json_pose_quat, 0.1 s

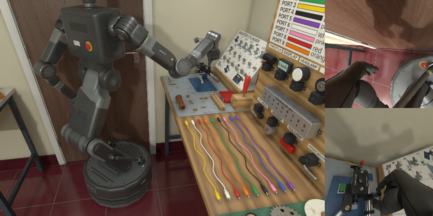R 541 -435 975, 0 -1 -100, 97 26 -1, 8, tips 15 30 125, 15 64 125, 7 43 74, -10 40 66, -22 39 60. L -70 258 531, -11 -55 -83, 5 -84 54, 96, tips 15 12 123, 21 -106 124, 4 -106 125, -13 -107 122, -28 -104 102. Base. Camera -740 -973 1484, 68 50 -54, 59 -81 0
{"right": {"position": [0.541, -0.435, 0.975], "rotation": [0.000, 0.609, 0.793, -0.004], "gripper": 0.008, "thumb": [0.015, 0.030, 0.125], "index": [0.015, 0.064, 0.125], "middle": [0.007, 0.043, 0.074], "ring": [-0.010, 0.040, 0.066], "little": [-0.022, 0.039, 0.060]}, "left": {"position": [-0.070, 0.258, 0.531], "rotation": [0.285, 0.957, 0.009, -0.059], "gripper": 0.096, "thumb": [0.015, 0.012, 0.123], "index": [0.021, -0.106, 0.124], "middle": [0.004, -0.106, 0.125], "ring": [-0.013, -0.107, 0.122], "little": [-0.028, -0.104, 0.102]}, "base": [0.000, 0.000, 0.000]}

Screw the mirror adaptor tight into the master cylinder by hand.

{"right": {"position": [0.542, -0.436, 0.975], "rotation": [-0.001, 0.492, 0.870, 0.001], "gripper": 0.009, "middle": [0.007, 0.043, 0.073], "little": [-0.021, 0.039, 0.060]}, "left": {"position": [-0.070, 0.257, 0.531]}}
